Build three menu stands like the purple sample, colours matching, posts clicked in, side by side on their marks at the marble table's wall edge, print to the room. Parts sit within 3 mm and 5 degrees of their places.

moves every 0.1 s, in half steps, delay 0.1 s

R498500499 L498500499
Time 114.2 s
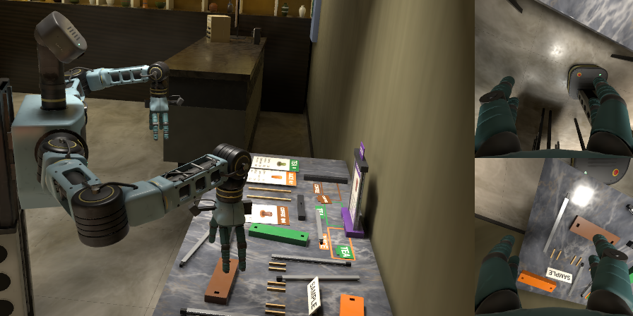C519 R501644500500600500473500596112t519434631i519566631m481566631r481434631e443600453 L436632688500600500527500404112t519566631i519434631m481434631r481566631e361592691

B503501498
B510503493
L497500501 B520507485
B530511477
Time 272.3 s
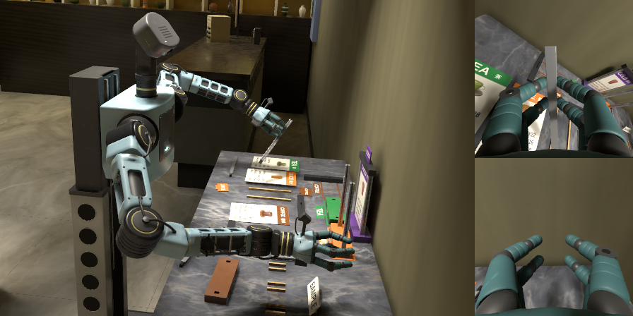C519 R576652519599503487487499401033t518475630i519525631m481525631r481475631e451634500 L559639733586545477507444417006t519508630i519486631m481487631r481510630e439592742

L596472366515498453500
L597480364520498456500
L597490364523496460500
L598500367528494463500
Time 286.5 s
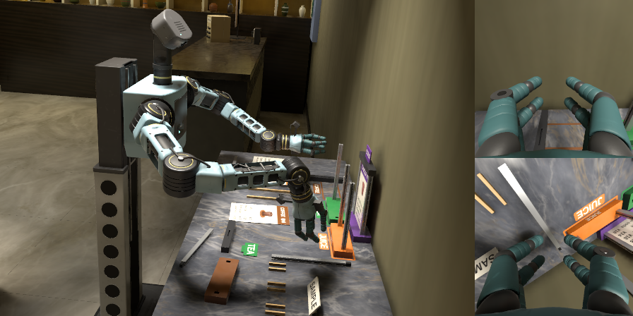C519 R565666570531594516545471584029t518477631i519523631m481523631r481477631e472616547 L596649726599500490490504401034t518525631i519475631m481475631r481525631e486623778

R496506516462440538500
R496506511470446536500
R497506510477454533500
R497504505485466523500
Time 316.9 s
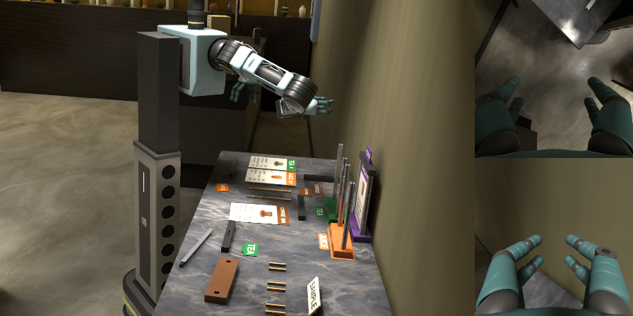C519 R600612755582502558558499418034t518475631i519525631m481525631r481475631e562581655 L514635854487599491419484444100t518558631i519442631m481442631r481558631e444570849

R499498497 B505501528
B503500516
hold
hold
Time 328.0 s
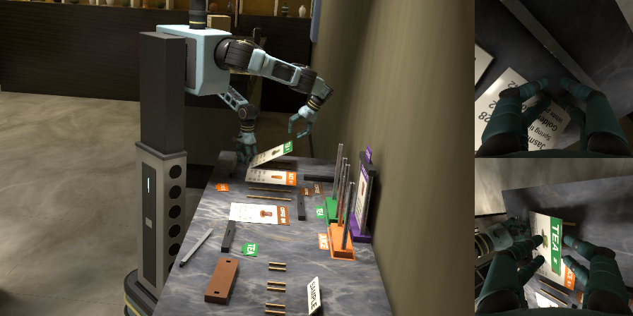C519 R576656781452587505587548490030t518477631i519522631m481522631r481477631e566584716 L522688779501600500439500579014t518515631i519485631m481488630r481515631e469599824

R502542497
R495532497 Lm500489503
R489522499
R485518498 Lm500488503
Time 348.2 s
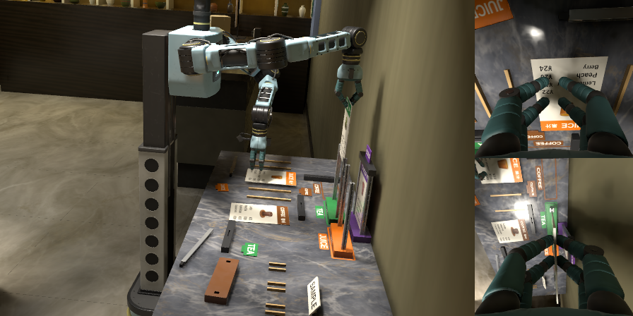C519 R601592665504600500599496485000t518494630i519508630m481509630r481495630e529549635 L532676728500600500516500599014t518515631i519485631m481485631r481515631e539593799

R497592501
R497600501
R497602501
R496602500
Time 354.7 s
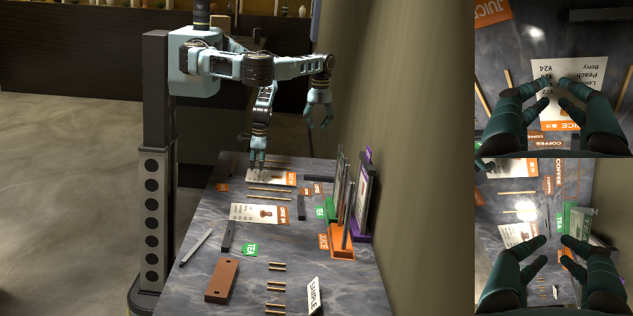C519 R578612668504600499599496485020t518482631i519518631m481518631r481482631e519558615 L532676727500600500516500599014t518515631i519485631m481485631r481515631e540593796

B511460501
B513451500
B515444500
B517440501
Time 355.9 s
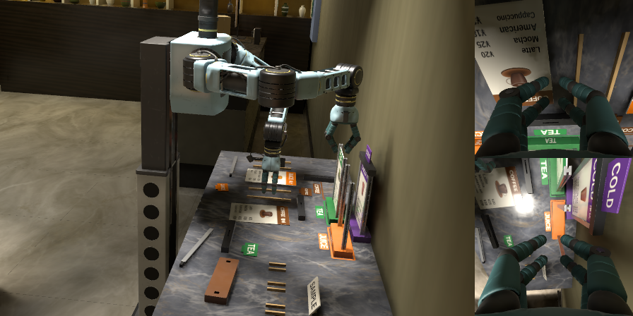C519 R587613607504600500599496486020t518482631i519518631m481518631r481482631e528558556 L541676667500600500516500599014t518515631i519485631m481485631r481515631e548593738

hold
hold
hold
hold
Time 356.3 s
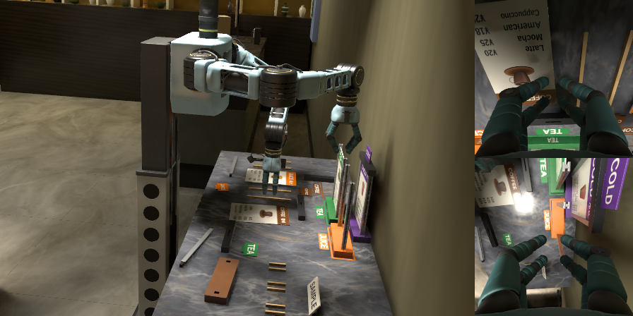C519 R587612608504600500599496486020t518482631i519518631m481518631r481482631e528558556 L541676667500600500515500599014t518515631i519485631m481485631r481515631e548593738

hold
R498500499
hold
hold
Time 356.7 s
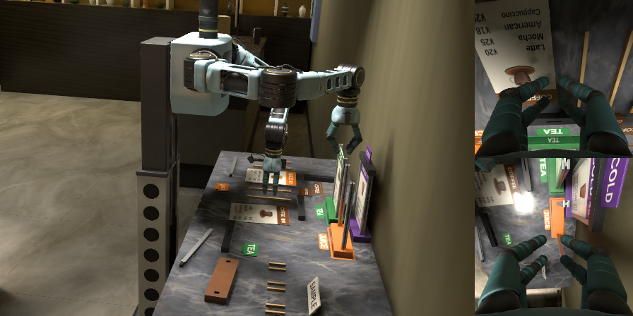C519 R588613607504600500599496486020t518482631i519518631m481518631r481482631e528559556 L541676667500600500515500599014t518515631i519485631m481485631r481515631e548593738

L522484514502492508500t500508500i500492500m500492500r500508500
L548470529505482516500t500512500i500488500m500488500r500512500
L586460551508476523500r500511500
L613462568508474523500
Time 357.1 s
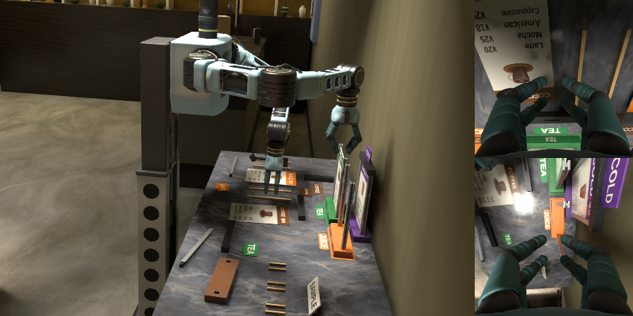C519 R587613607504600500599496486020t518482631i519518631m481518631r481482631e528559556 L545673669495600501511499599029t518523631i519478631m481478631r481522631e549590741

L630466582507478520500
L633474593505482516500
L631480601503486511500
L624484611
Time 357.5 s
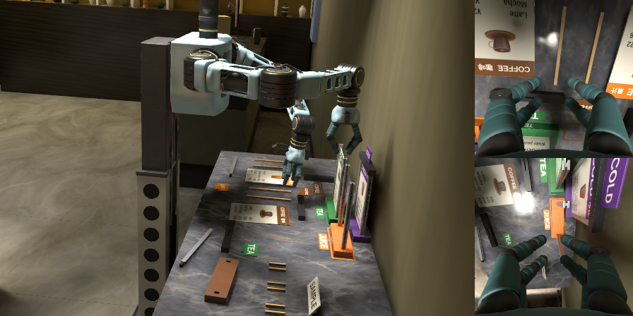C519 R588613607504600500599496486020t518482631i519518631m481518631r481482631e528559556 L564669681484599504499496600037t518527631i519473631m481473631r481527631e549585747

L619488620
L613490626501500498500e493476528
L605494632499504493500e493478528
L598496636499508490500
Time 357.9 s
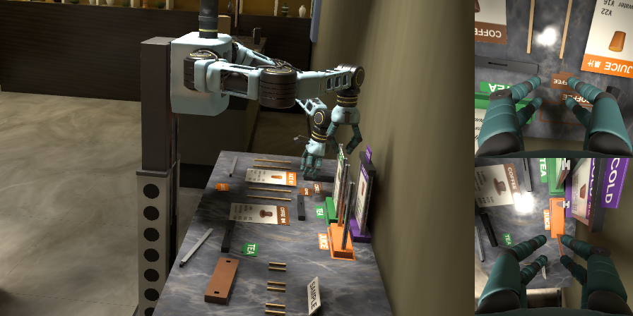C519 R588613607504600500599496486020t518482631i519518631m481518631r481482631e528559556 L583667700482598504497496600037t518527631i519473631m481473631r481527631e547581752

L591496641497512485500
L582498640496514482500
L569498626496516479500
L555500607496518479500
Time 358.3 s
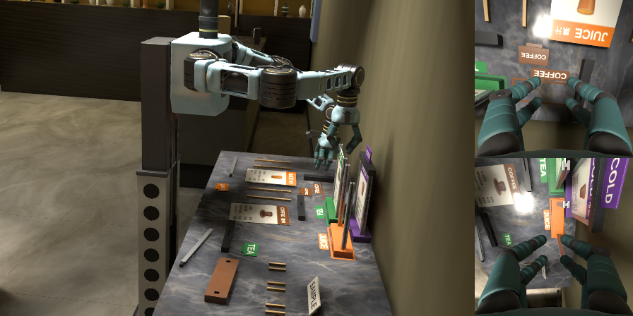C519 R588613607504600500599496486020t518482631i519518631m481518631r481482631e528559556 L598667721489599502502498600037t518527631i519473631m481473631r481527631e544580758

L538500579496516482500
L526500551497514485500
L514498528
L507498513
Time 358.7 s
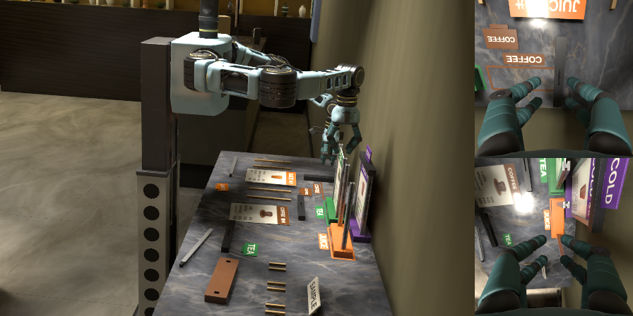C519 R588613607504600500599496486020t518482631i519518631m481518631r481482631e528559556 L605667733498600500511500599037t518527631i519473631m481473631r481527631e542579761

L502498505499502497500
hold
hold
hold
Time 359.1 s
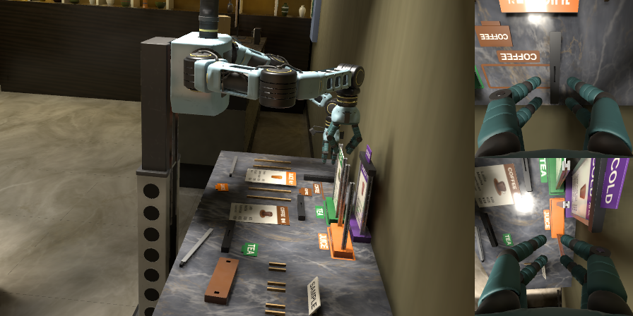C519 R588613607504600500599496486020t518482631i519518631m481518631r481482631e528559556 L606667735500600500512500599037t518527631i519473631m481473631r481527631e542579761

hold
hold
hold
L497498496
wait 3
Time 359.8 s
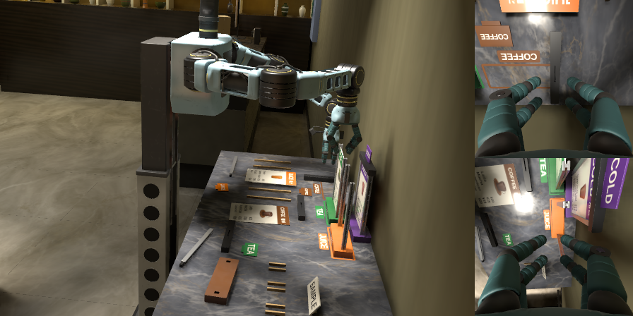C519 R588613607504600500599496486020t518482631i519518631m481518631r481482631e528559556 L606667734500600500512500599037t518527631i519473631m481473631r481527631e542579761

hold
L496528500501500498500
L495556502
L492582502e512536466
L494590503
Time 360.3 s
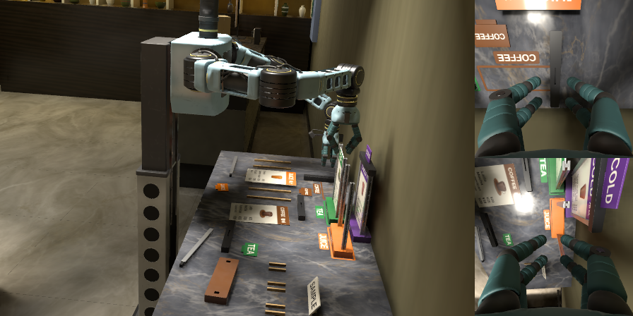C519 R587613607504600500599496486020t518482631i519518631m481518631r481482631e528559556 L606673735500600500512500599037t518527631i519473631m481473631r481527631e542582759

L495584502
L496572500501500498500
L496550500
L496532500
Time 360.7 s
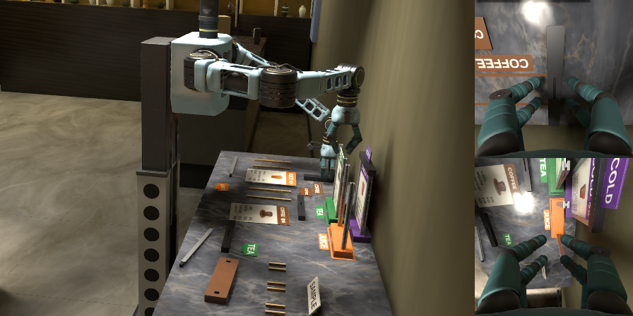C519 R588613607504600500599496486020t518482631i519518631m481518631r481482631e528558556 L605686735500600500512500599037t518527631i519473631m481473631r481527631e544588753

L497516501
L498506499
hold
Lt500494500i500506500m500506500r500494500
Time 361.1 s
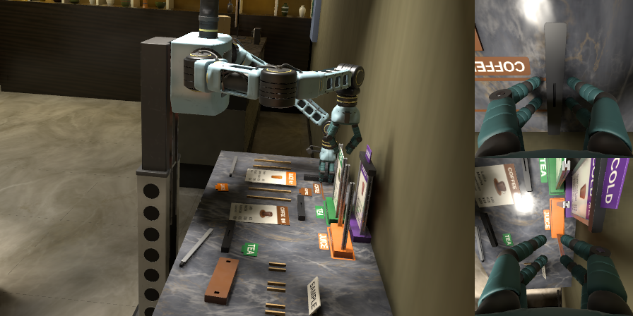C519 R588613607504600500599496486020t518482631i519518631m481518631r481482631e528558556 L605688735500600500512500599037t518527631i519473631m481473631r481527631e544590752

Lt500487500i500512500m500512500r500488500
Lt500487500i500512500m500512500r500488500
Lt500494500
Lt500493497i500511496m500511496r500490496
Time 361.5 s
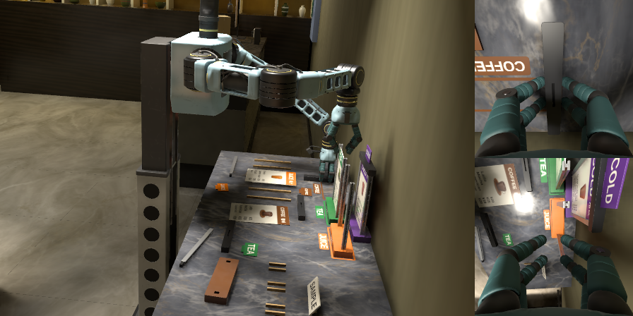C519 R588613607504600500599496486020t518482631i519518631m481518631r481482631e528558556 L605688735500600500512500599020t518517632i519481632m481481632r481518632e544589752

Lt500484491i500526487m500525487r500476488
Lt500475486i500537477m500537477r500464478
hold
hold
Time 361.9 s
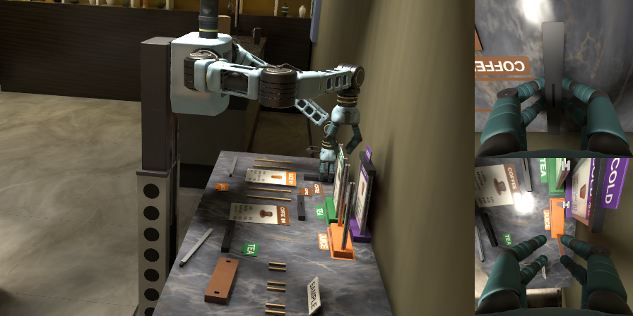C519 R588613607504600500599496486020t518482631i519518631m481518631r481482631e528558556 L605688735500600500512500599017t518516630i519483631m481483631r481517631e544590752

L497488501
L497476501
L498454499
L497440498
L497448498
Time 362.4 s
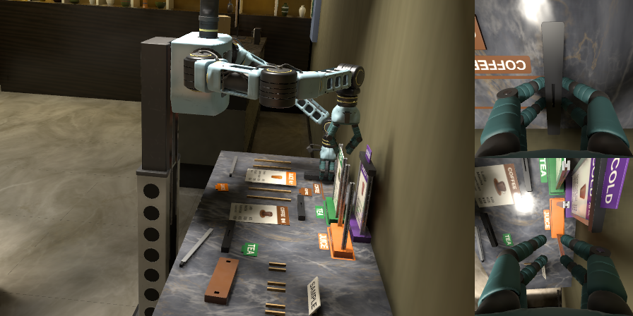C519 R588613607504600500599496486020t518482631i519518631m481518631r481482631e528558556 L605684735501600500512500599017t518516630i519483631m481483631r481517631e543587755

L497466498
hold
hold
hold
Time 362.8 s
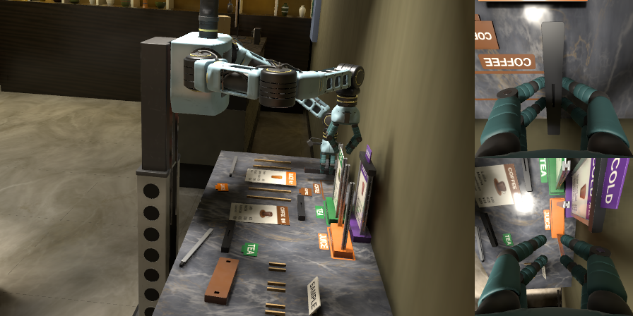C519 R588613607504600500599496486020t518482631i519518631m481518631r481482631e528558556 L605679735500600500512500599017t518516630i519483631m481483631r481517631e542585757

hold
L494470494498514503500
L489440487494530506500
L479400477490550510500e496452532
L469374466486562513500
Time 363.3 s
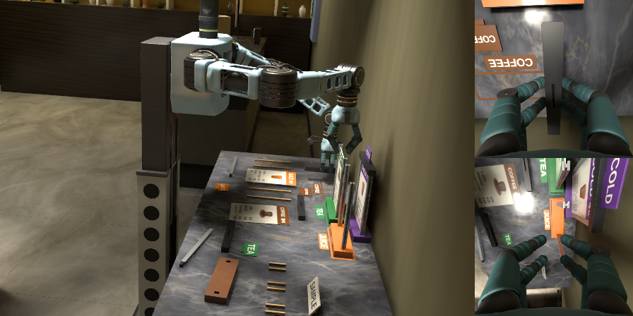C519 R588613607504600500599496486020t518482631i519518631m481518631r481482631e528558556 L604674734499600499520501598017t518516630i519483631m481483631r481517631e542581760

L458356456486570513500
L451350445484572512500
L447352431485572510500
L448358420484570507500
